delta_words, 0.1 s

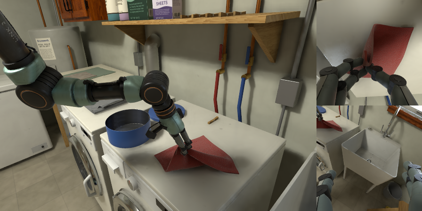R 159 175 -167, 51 53 67, 86 -35 -37, 126, tips 0 -75 146, 12 74 147, -12 74 147. L 52 390 503, 30 94 16, -45 -1 89, 0, tips 0 2 145, 12 -19 146, -12 -10 149. Camera 492, -3 43 90, 100 6 0

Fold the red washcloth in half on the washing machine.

R right 0 L left 11 down 12 away 8 tipaway 0t500493497i500501500m500511496
